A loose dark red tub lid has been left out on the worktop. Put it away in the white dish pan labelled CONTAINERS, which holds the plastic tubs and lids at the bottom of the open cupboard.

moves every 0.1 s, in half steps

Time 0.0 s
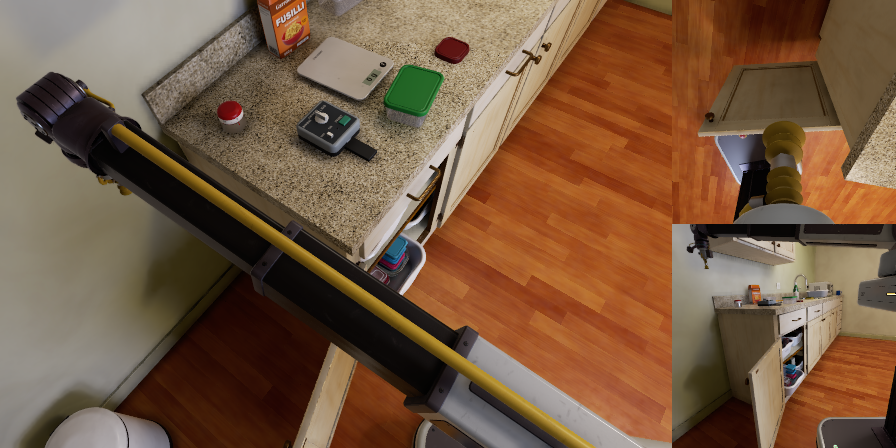C560 R405648355500600500517500598040e425605341

hold
R508502506500502500500
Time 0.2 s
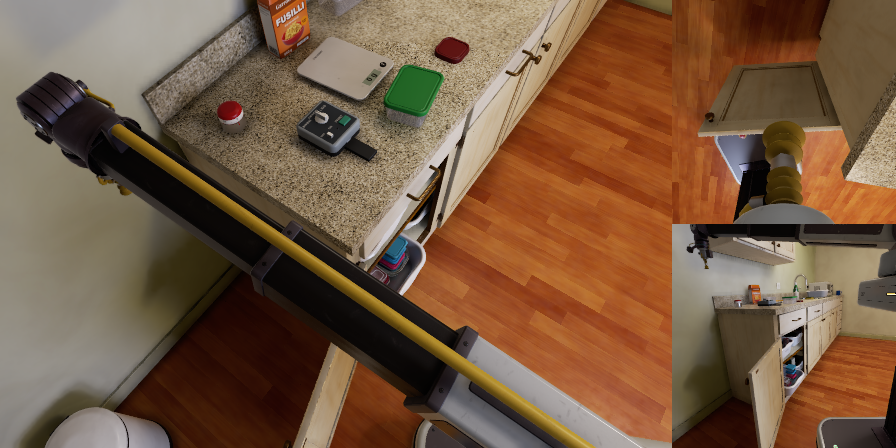C560 R405648355500600500518500598040e425605341

R519506515500504500500
R542512533500510500500
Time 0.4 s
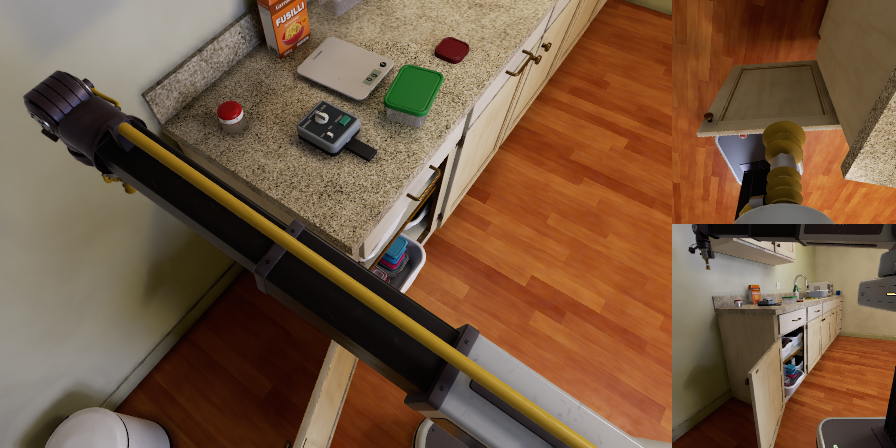C560 R407649356500600500519500598040e426606342

R564516549500514500500
R580520560500518500500
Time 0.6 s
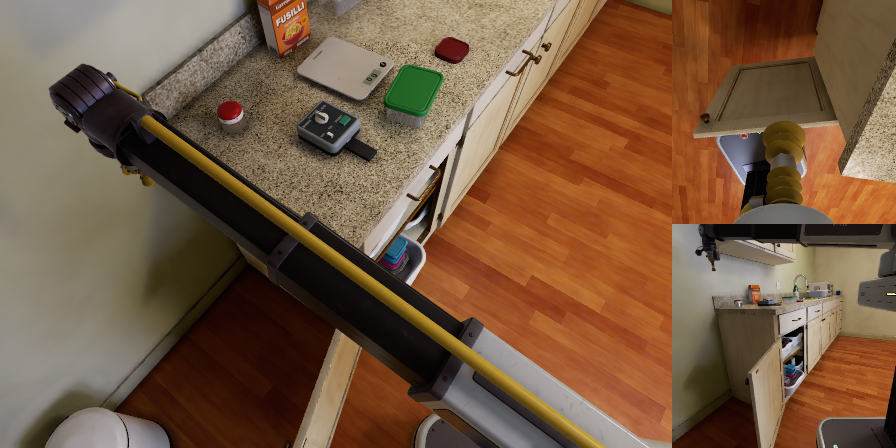C560 R414651362500600500525500597040e432607346

R589524566500520500500
R589526568500520500500
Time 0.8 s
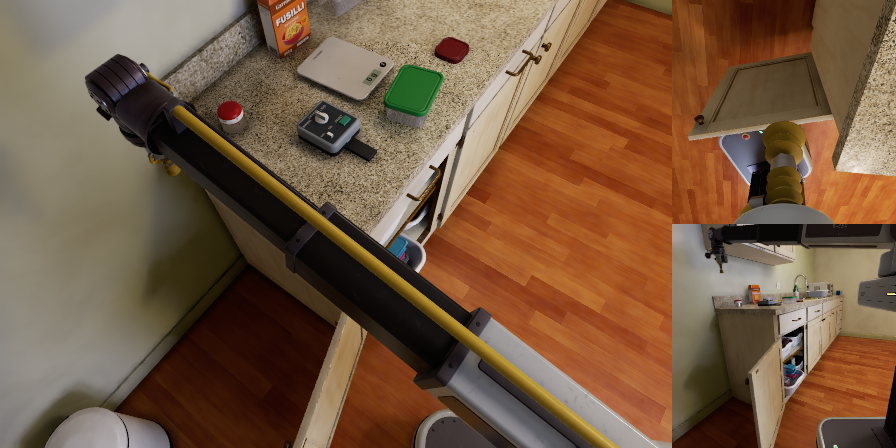C560 R423653369500600500532500595040e440609351

R592526569500520500500
R592524571500520500500
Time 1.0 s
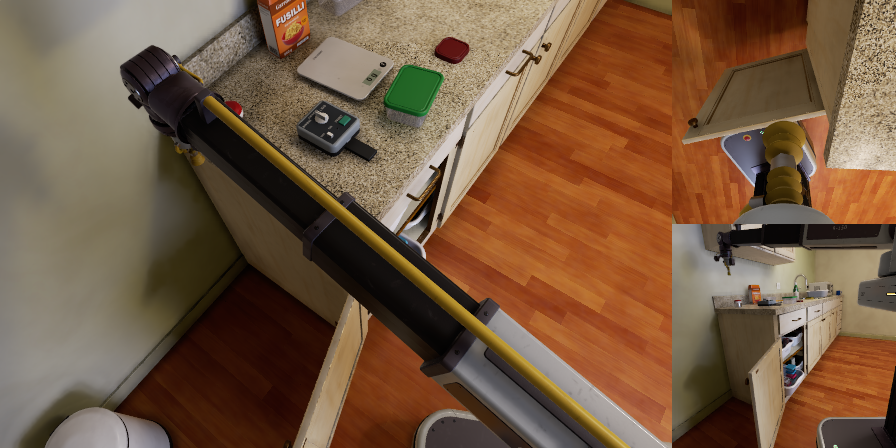C560 R432656375500600500538500593040e448611357

R592524571500522500500
R592524571500522500500
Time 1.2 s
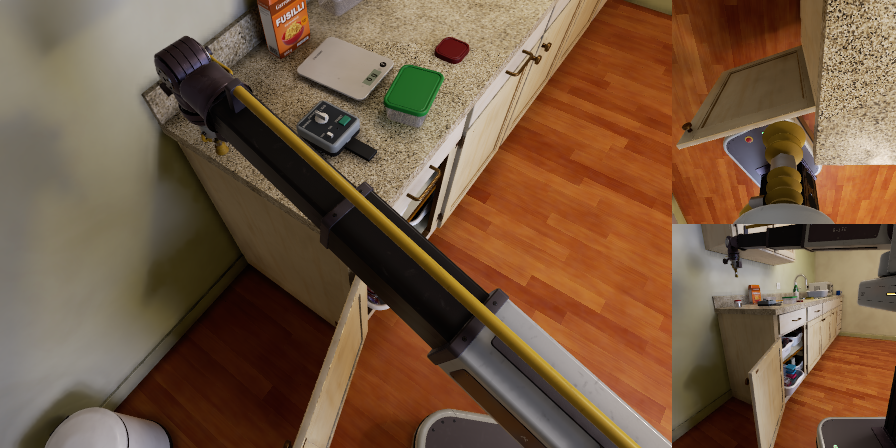C560 R441658383500600499545501589040e457614364

R590524572502520499500
R590522572502520499500
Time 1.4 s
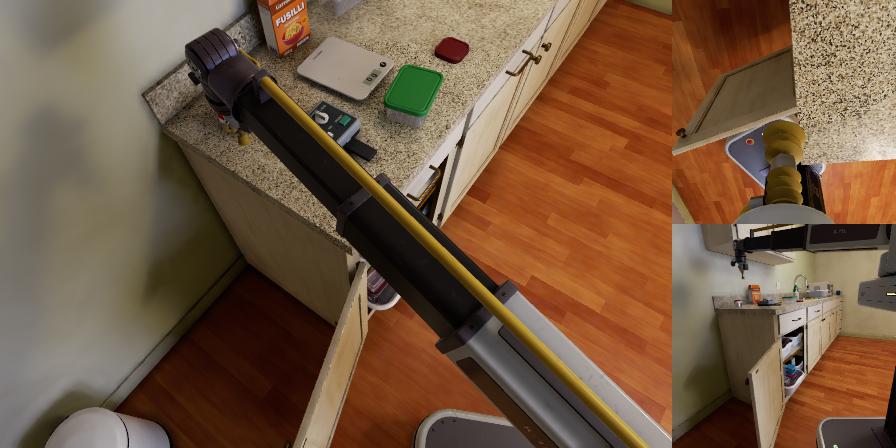C560 R451661390500600500551500586040e465616370

R589522572500520500500
R589522574499520498500
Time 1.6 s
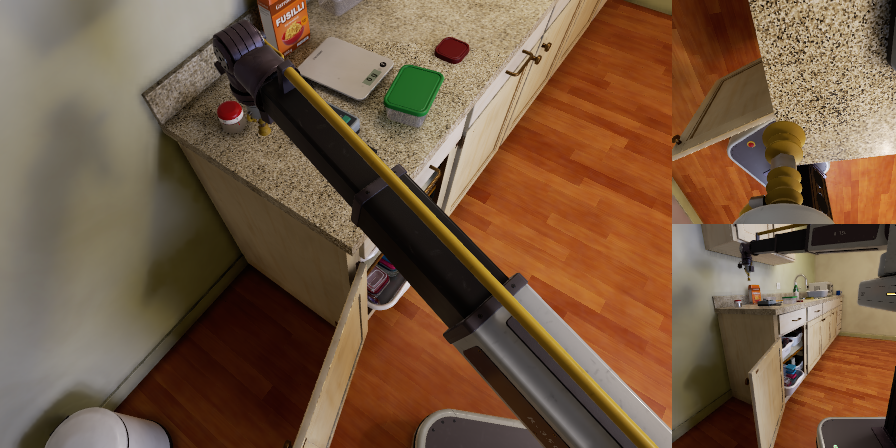C560 R459663397499600500557501582040e473618376

R590522576499520498500
R587520575500522500500
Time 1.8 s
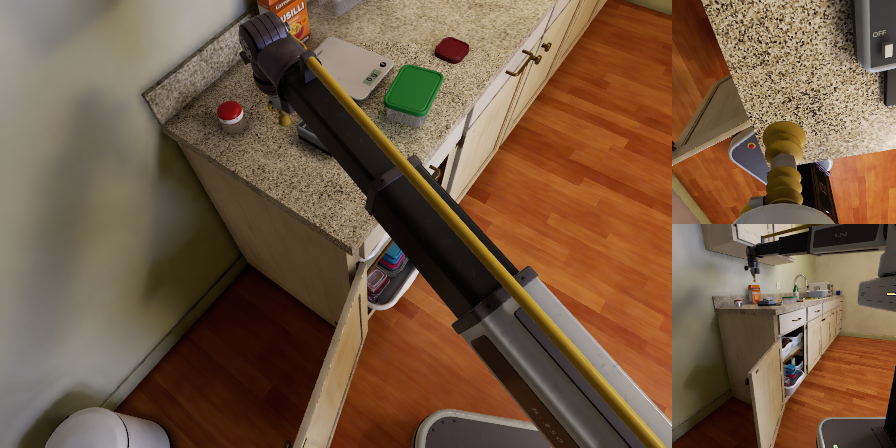C560 R468665405500600500563500578040e480620383

R587520575500522500500
R586518577502520499500
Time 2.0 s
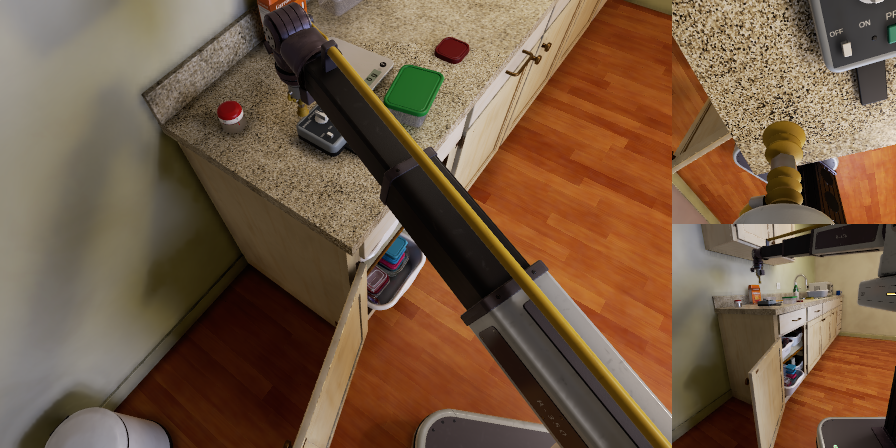C560 R477667413500600499569501573040e488622390

R587518579502520499500
R587518579500522500500
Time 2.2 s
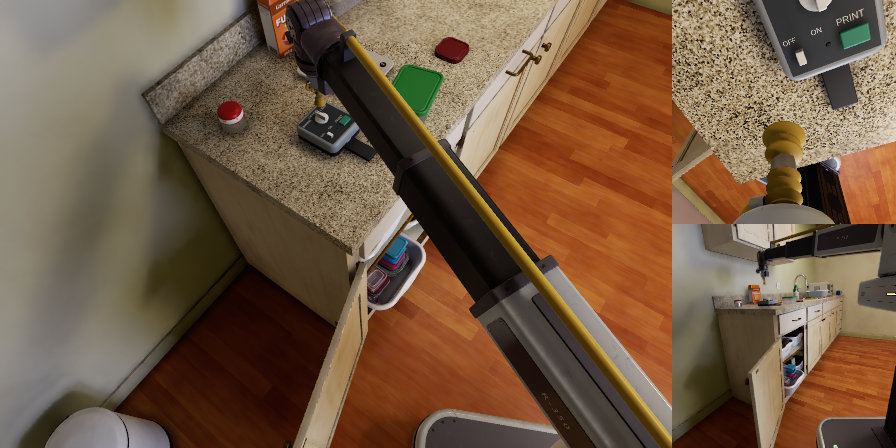C560 R486669421500600500574500568040e496623397

R587520579500522500500
R585518580500520500500
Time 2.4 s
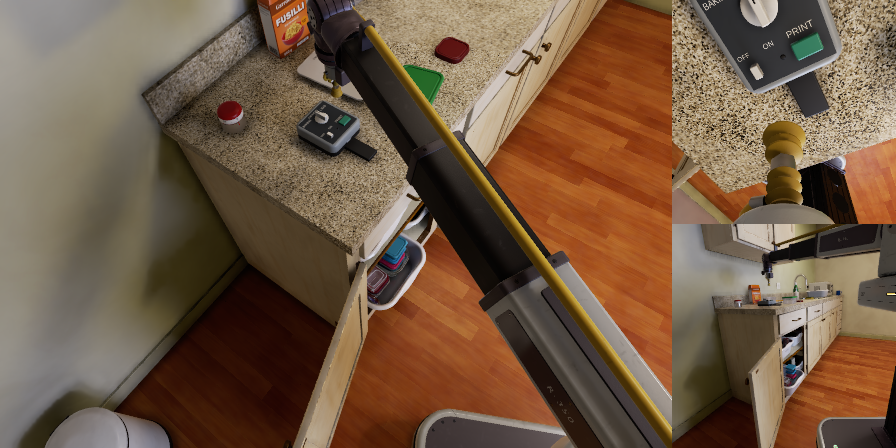C560 R494671429500600500578500562040e503625404

R585518580500520500500
R585516580500520500500
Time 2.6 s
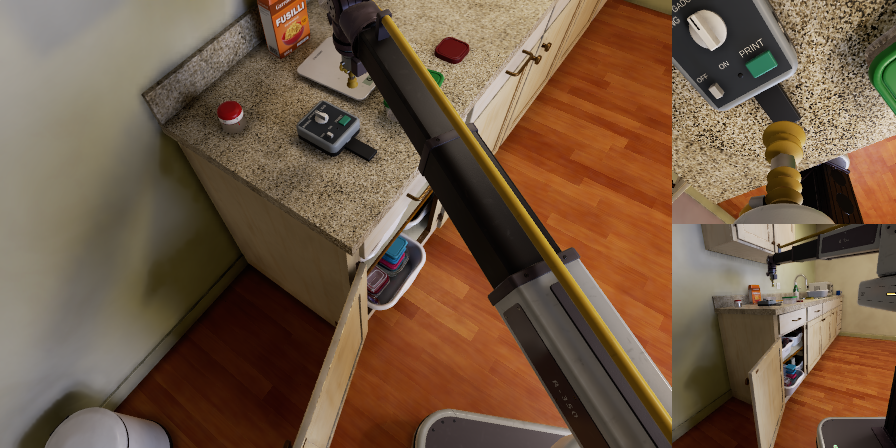C560 R503673437499600500583501556040e511626412

R587518579502520499500
R587518579501520497500
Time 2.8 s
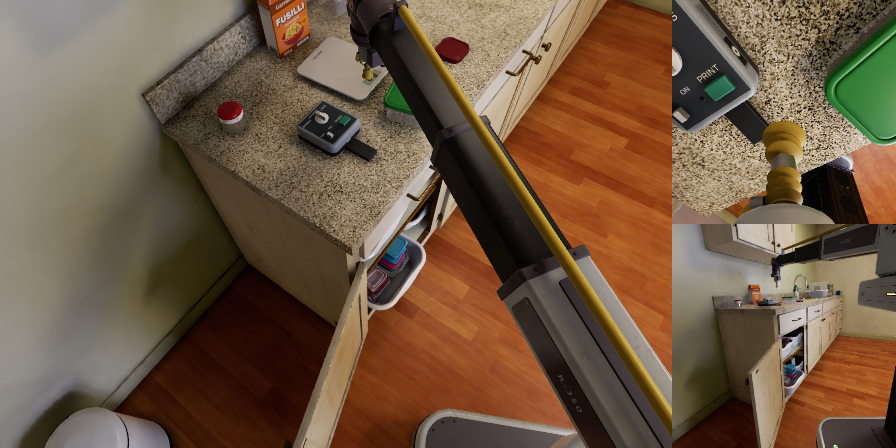C560 R511674445500600500586500551040e518628419

R584518578499522498500
R585518580500522500500
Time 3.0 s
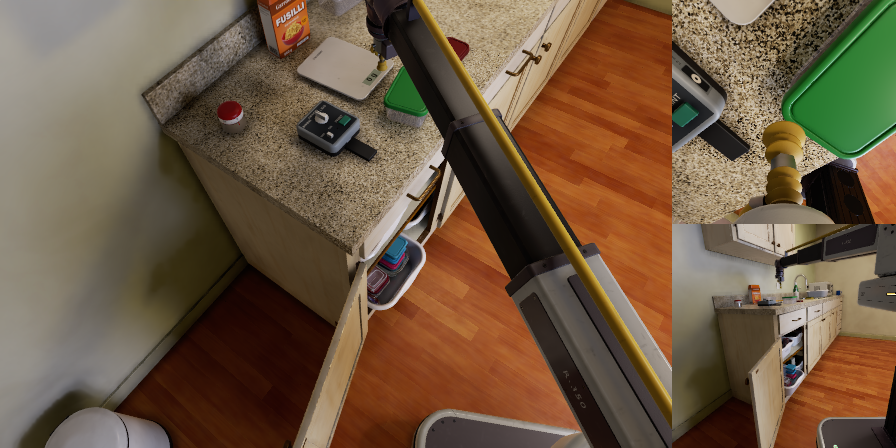C560 R520676453500600500590500544040e525630427

R584518578500520500500
R587518579500520500500
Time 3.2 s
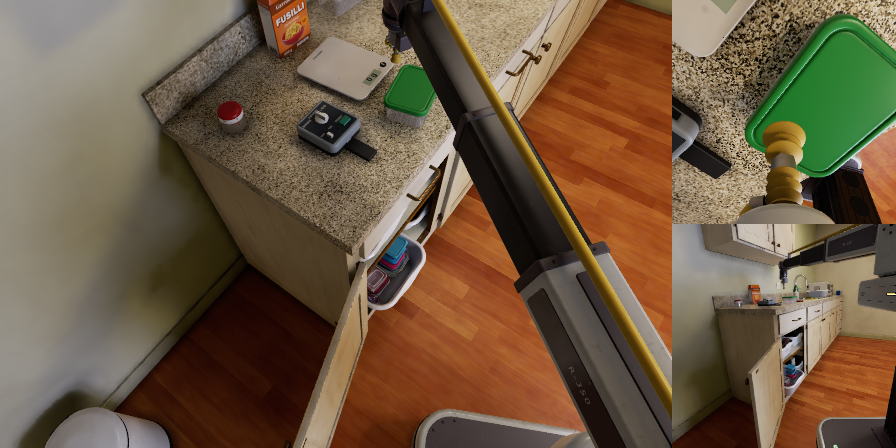C560 R528678460500600500593500538040e533631435

R585520580500520500500
R585524580500522500500
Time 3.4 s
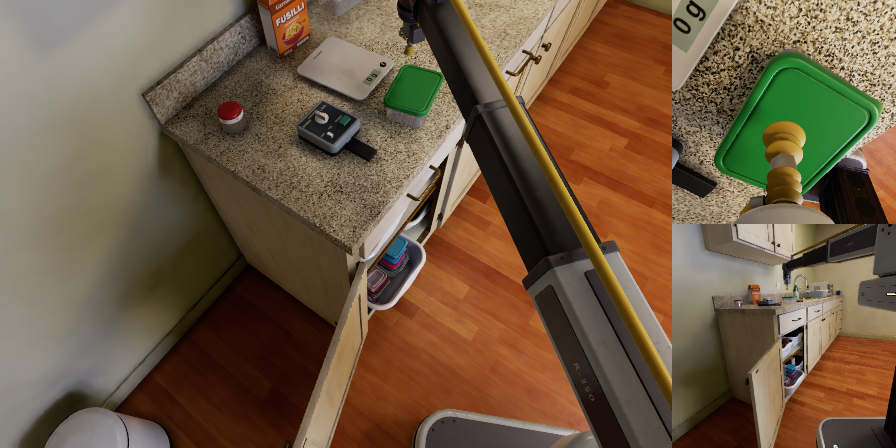C560 R537680469500600499595500531040e541633443

R583530576502522499500
R585534573502520499500
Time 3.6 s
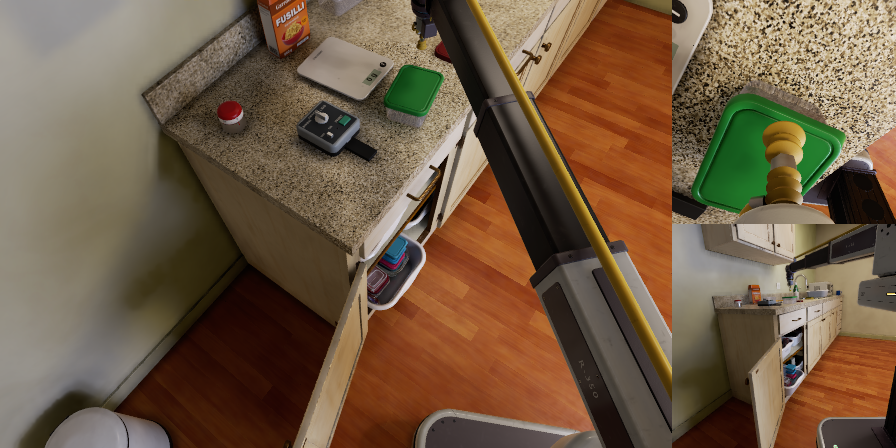C560 R545683476500600500597500523040e548635450

R585538573500520500500
R579542569500520500500
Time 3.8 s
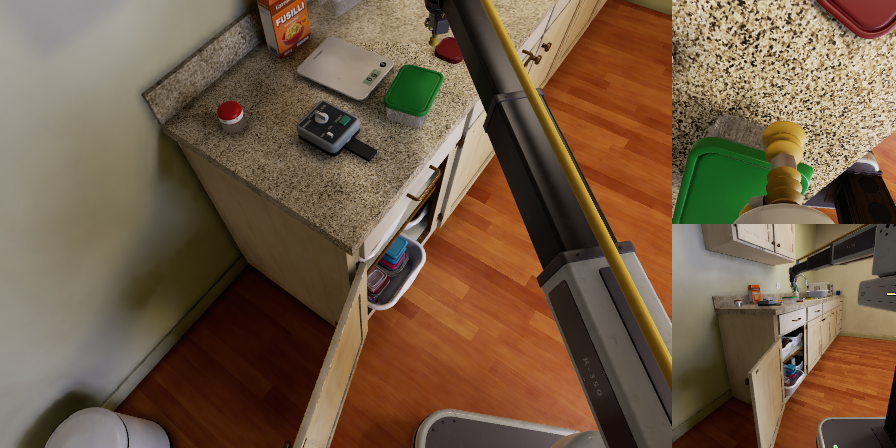C560 R554687484500600500599500517040e555639457

R573544564500520500500
R559538552500516500500
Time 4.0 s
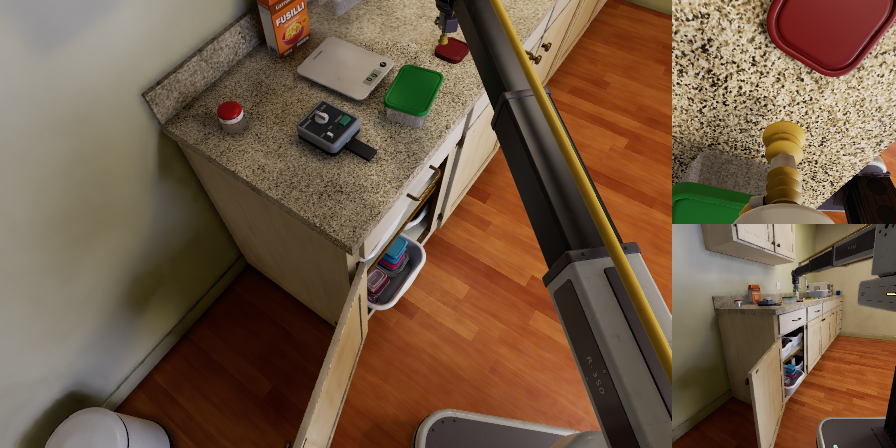C560 R561692490500600500600500510040e562643464

R543528536500510500500
R523516520502506499500
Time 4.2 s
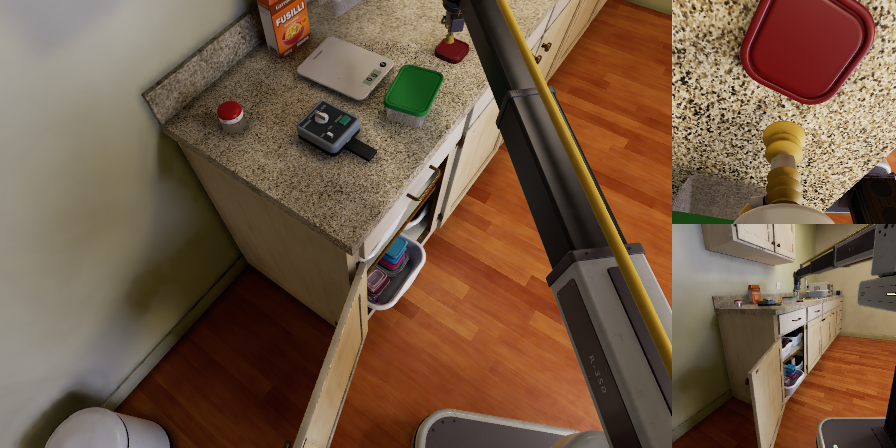C560 R565694493499600500600501507040e567646468

hold
hold
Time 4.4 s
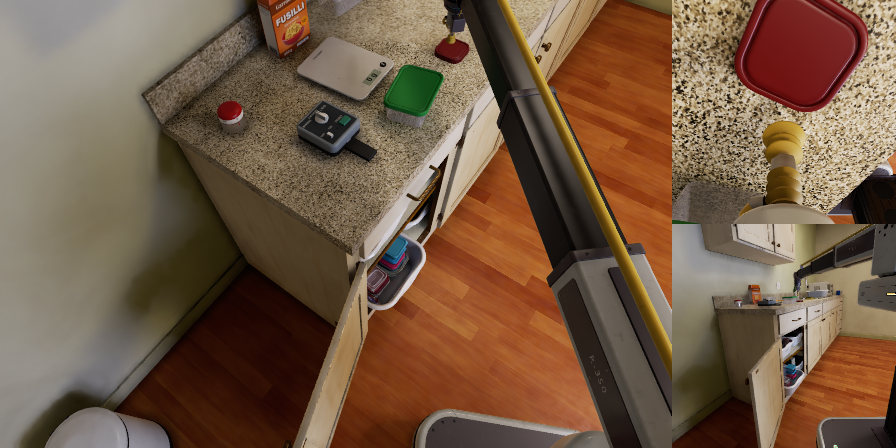C560 R565695494500600500600500506040e568646469

hold
R500510506500500500460
R499522515
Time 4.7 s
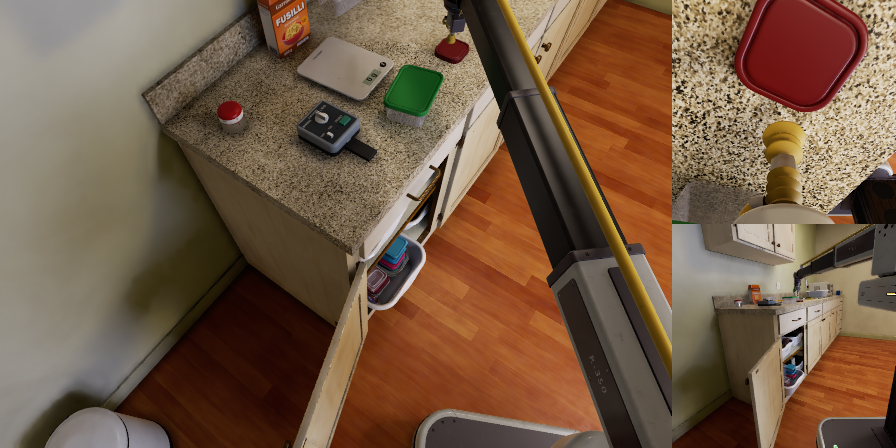C560 R565695494500600500600500506040e567647469

R497534522
R497540524
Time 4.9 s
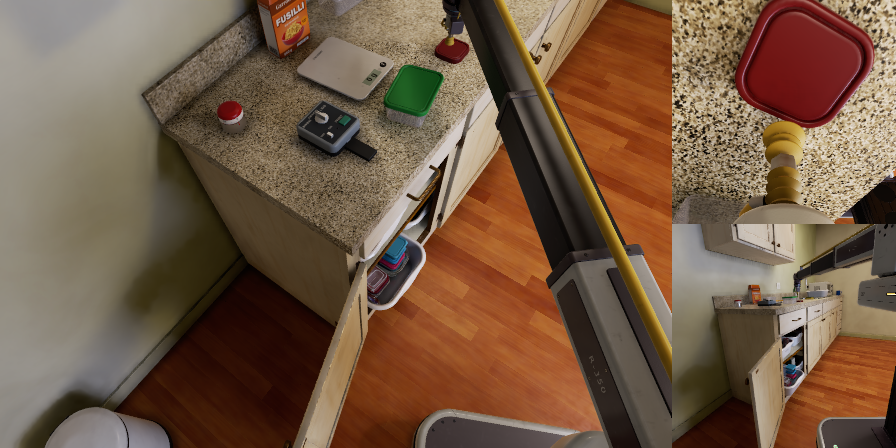C560 R565698496500600500600500506000e567650471

R498538520
R501532515
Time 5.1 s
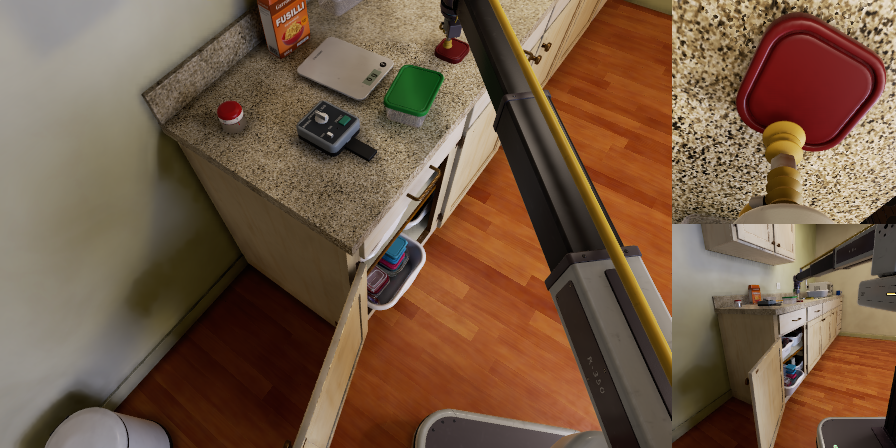C560 R565703498500600500600500506000e567654473

R500526506
R501522502
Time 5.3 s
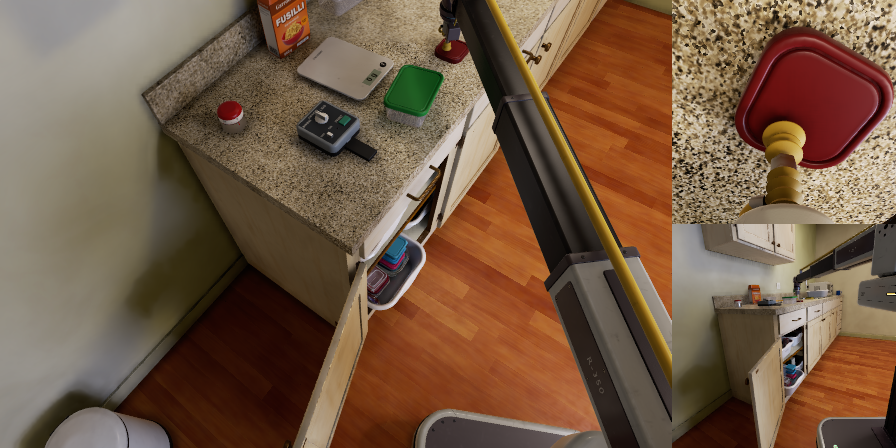C560 R565705499500600500600500506000e567656474

R500514500
R500502500
